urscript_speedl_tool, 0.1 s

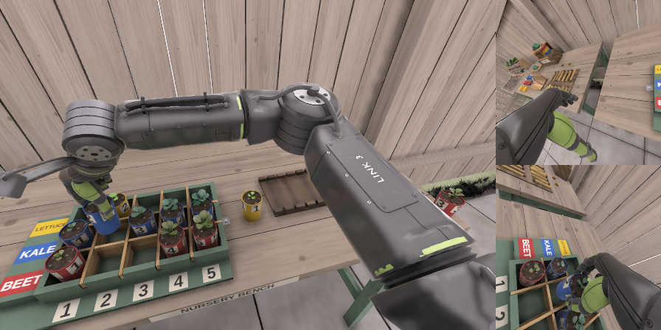R -300 338 297, -1 100 0, -86 0 50, 45, tips 16 16 125, 21 76 125, 4 76 126, -10 40 66, -22 39 60. L -554 248 22, 1 100 1, 87 0 -50, 96, tips 15 12 123, 21 -106 124, 4 -106 125, -13 -107 122, -28 -104 102. Base. Head -25 38. Camera 1285, 0 61 79, 100 0 0

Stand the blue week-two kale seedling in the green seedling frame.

speedl(in_tool([0.013, -0.005, 0.074, 0.00, 0.00, 0.00]), a=5) # right
rq_move(175) # right
set_thumb([0.000, 0.000, 0.000]) # right
set_index([0.000, 0.000, 0.000]) # right
set_middle([0.000, 0.000, 0.000]) # right
set_ring([0.000, 0.000, 0.000]) # right
set_little([0.000, 0.000, 0.000]) # right
speedl(in_tool([0.000, 0.000, 0.000, 0.00, 0.00, 0.00]), a=5) # left
rq_move(0) # left
set_thumb([0.000, 0.000, 0.000]) # left
set_index([0.000, 0.000, 0.000]) # left
set_middle([0.000, 0.000, 0.000]) # left
set_ring([0.000, 0.000, 0.000]) # left
set_little([0.000, 0.000, 0.000]) # left
set_base([0.000, 0.000, 0.00])
set_head([0.00, 0.00])
